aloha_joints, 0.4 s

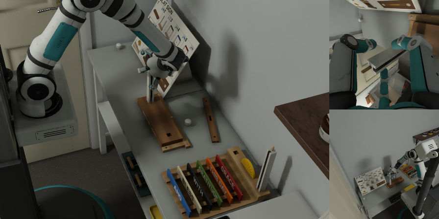R joints 2 26 117 55 60 99, 511 164 212, -6 71 -70, -78 -47 -41, 82, tips 0 -37 146, 34 -11 147, 42 58 147, -23 31 147, -68 -22 147. Torso joints 667. Base. Camera 55 -1212 1360, 26 68 -69, 95 -32 4
[0.034, 0.449, 2.036, 0.960, 1.048, 1.735, 0.52, 0.000, -0.037, 0.146, 0.034, -0.011, 0.147, 0.042, 0.058, 0.147, -0.023, 0.031, 0.147, -0.068, -0.022, 0.147, 0.667, 0.000, 0.000, 0.000]

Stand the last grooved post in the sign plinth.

[0.098, 0.401, 2.019, 0.898, 1.117, 1.769, 0.52, 0.000, -0.037, 0.146, 0.035, -0.012, 0.147, 0.042, 0.058, 0.146, -0.023, 0.031, 0.147, -0.069, -0.022, 0.147, 0.667, 0.000, 0.000, 0.000]
